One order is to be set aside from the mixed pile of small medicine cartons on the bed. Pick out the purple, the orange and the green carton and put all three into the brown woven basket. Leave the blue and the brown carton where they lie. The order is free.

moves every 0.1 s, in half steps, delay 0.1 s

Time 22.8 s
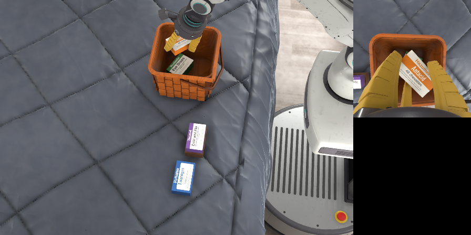C564 R489797458470595512490485598065e549688435

R501584502502496499500
R501584502501496498500
R500578500
R500568500499498498500
R502552499
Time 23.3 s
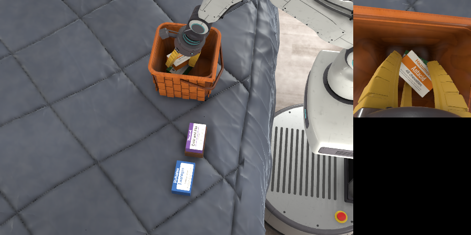C564 R488819458471595511487485598065e539703439

R501536502500498500514
R502522501
R502514499
hold
hold
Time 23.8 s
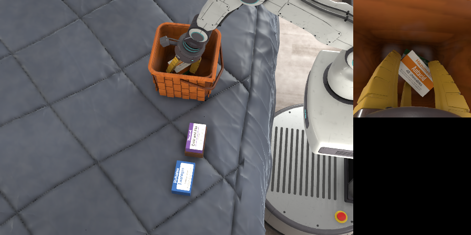C564 R489827458471595511486484598077e536711440

hold
hold
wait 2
R500474500
R500444500
R503418495
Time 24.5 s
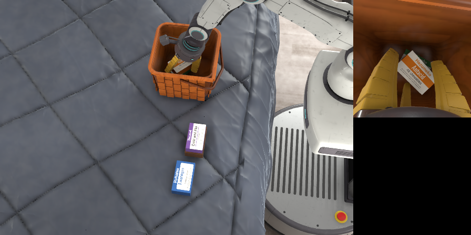C564 R488821458471595511486484598079e538706439

R505402488500498500513
R505396480500494500500
R508400467500492500500
R513412447500486500500
R517426430502480499500
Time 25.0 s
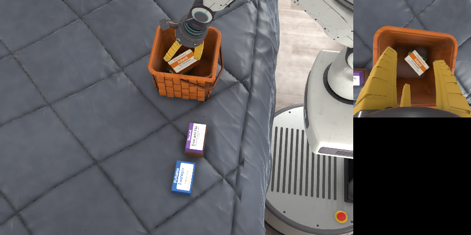C564 R490797452470595510481484597089e547689434

R519458413501476498500
R524488401501472498500
R525514396502470499500
R522528395502470501500
R521540397502470499500
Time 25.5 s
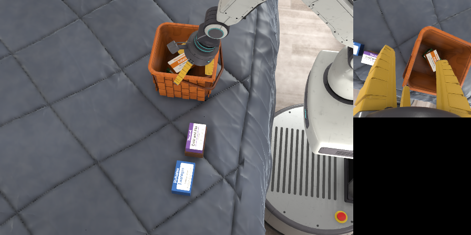C564 R497791427468595504457482588092e554679421

R522548401502470499500
R523556405502472499500
R521560408500472500500
R521562412501472502500
R518560419501474502500
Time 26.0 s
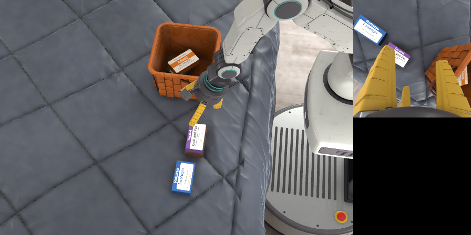C564 R503808399468595497433480571092e545687404

R516548436500480500500
R511534456500486500500
R506518476
hold
hold
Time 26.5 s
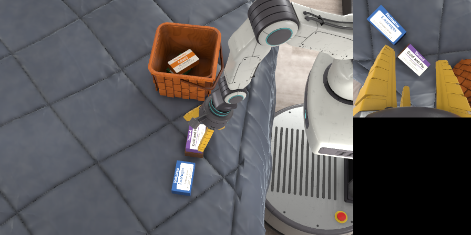C564 R506816389469595493425479563092e541694397

hold
hold
R494516500
R487534497
R484544496
R485546498498500501460
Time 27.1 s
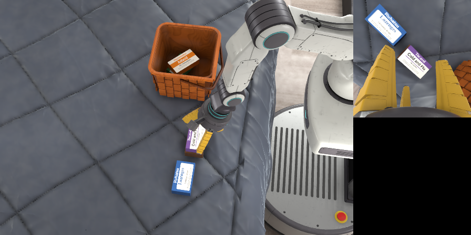C564 R504821388469595493425480563092e538700396

R487542497498502501460
R489534499498502501460
R494518500
R498504501500500500460
R500498500500500500461
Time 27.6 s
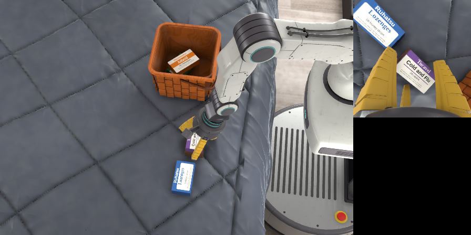C564 R501829388469595493426480564082e535707395

hold
R501500502
hold
hold
hold
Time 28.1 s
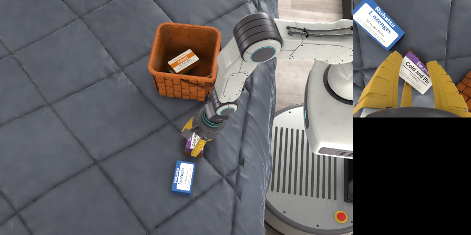C564 R501829388469595493426480564063e535707395

hold
R500478508
R499450519500504500500
R497424528500508500500
R496410538500510500500
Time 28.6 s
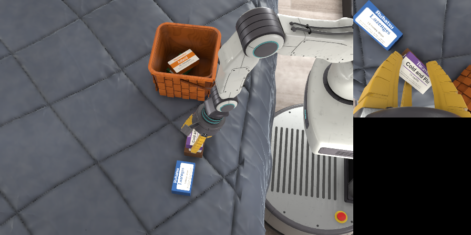C564 R500822390468595494427480566061e539698398

R496404547500512500500
R493406553500512500500
R493412560499514498500
R491420570499518498500
R489436584500520500500
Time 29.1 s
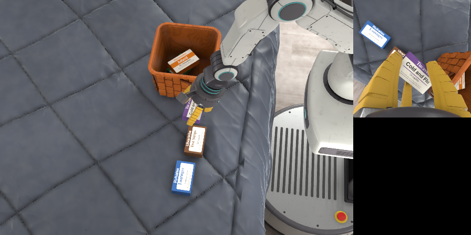C564 R499799402468595497435480573061e549682406

R488454596500522500500
R486476605499524498500
R486494611499526498500
R486504613500526500500
R486506613500524500500
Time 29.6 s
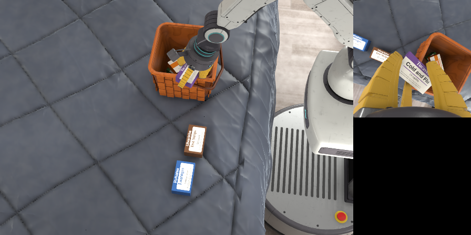C564 R495788427469595504452481586061e554678419

R487510611500522500500
R490512604500522500500
R493510583500516500500
R496506557501510502500
R500502531501506502500
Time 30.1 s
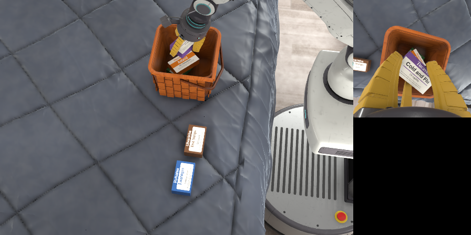C564 R491791453472595510470481594061e551684432

hold
R501500504
hold
R500504500500498500500
R496522501502494499500
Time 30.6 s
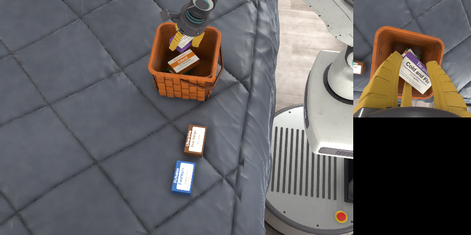C564 R491791457471595511473481594061e551685434

R494544502504490499500
R494566502502492499500
R496580501502494499500
R500584500
R502576501
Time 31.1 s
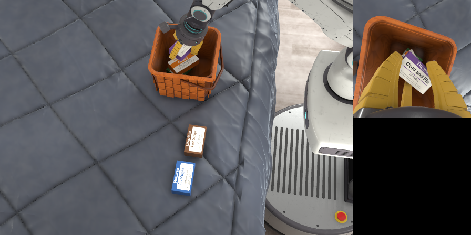C564 R490805457471595511466479592061e545694437

R501558502
R500542500500500500518
R500526500
R500514500
R502506501
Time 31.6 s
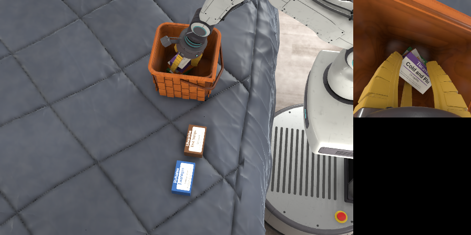C564 R490820457471595511466479592063e539705439

hold
hold
hold
hold
hold
R500478500
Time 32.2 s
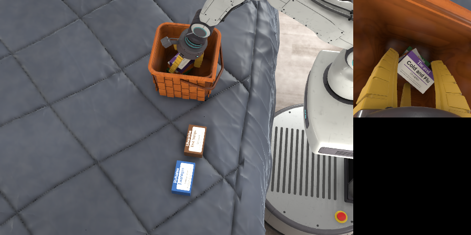C564 R490821457471595511466479592079e539705439

R500452500
R500428500
R502414499
R508408498
R517408494
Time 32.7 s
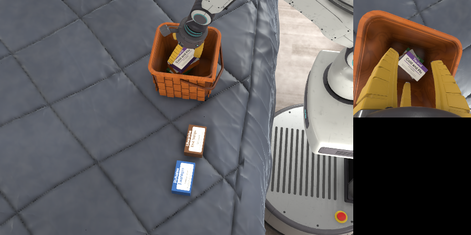C564 R490804457471595511466479592079e544694437

R532414488
R547422482
R555432480
R557442479
R547458482
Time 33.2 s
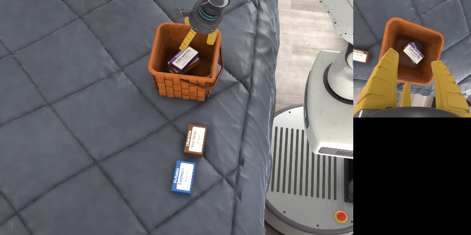C564 R502782453471595511466479592079e559676431

R532472488
R515486494
hold
hold
hold
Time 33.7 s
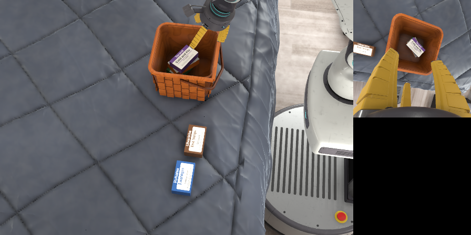C564 R508777450471595511466479592079e567670428

hold
hold
hold
hold
hold
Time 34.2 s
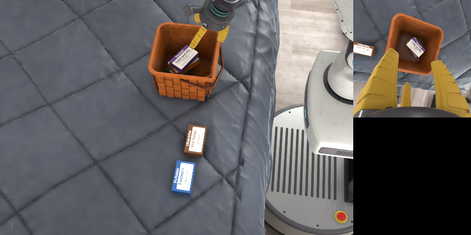C564 R507777450471595511466479592079e567670428

hold
hold
hold
hold
hold
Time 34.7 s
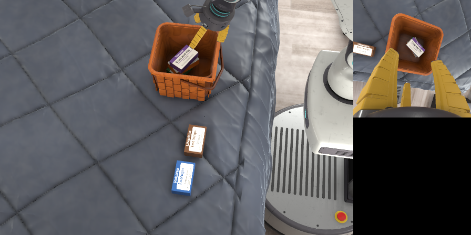C564 R507777451471595511466479592079e567670428

done
